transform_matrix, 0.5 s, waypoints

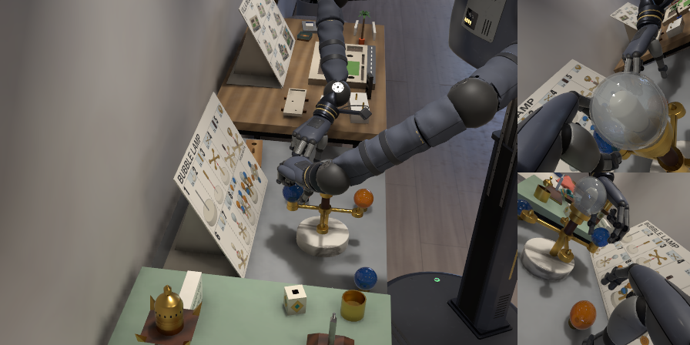R 497 -104 898, 28 19 -94, 77 54 34, 84, tips 15 -3 125, 24 96 125, 6 96 126, -10 40 66, -21 39 59. L 599 41 947, 5 -39 -92, -13 91 -39, 47, tips 17 -14 124, 24 -76 125, 6 -76 126, -10 -43 56, -22 -42 51. Camera 1174 1264 1864, -31 -78 -54, -93 36 2
right matrix: -0.573 0.771 0.278 0.497 0.819 0.540 0.193 -0.104 -0.001 0.339 -0.941 0.898; gripper: 0.084; thumb: 0.015 -0.003 0.125; index: 0.024 0.096 0.125; middle: 0.006 0.096 0.126; ring: -0.010 0.040 0.066; little: -0.021 0.039 0.059
left matrix: -0.990 -0.128 0.050 0.599 -0.138 0.912 -0.386 0.041 0.004 -0.389 -0.921 0.947; gripper: 0.047; thumb: 0.017 -0.014 0.124; index: 0.024 -0.076 0.125; middle: 0.006 -0.076 0.126; ring: -0.010 -0.043 0.056; little: -0.022 -0.042 0.051

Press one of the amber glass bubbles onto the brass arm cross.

left matrix: -0.991 -0.128 0.049 0.599 -0.137 0.912 -0.386 0.041 0.005 -0.389 -0.921 0.947; gripper: 0.068; thumb: 0.016 -0.005 0.124; index: 0.023 -0.088 0.126; middle: 0.006 -0.088 0.126; ring: -0.010 -0.041 0.061; little: -0.021 -0.040 0.054
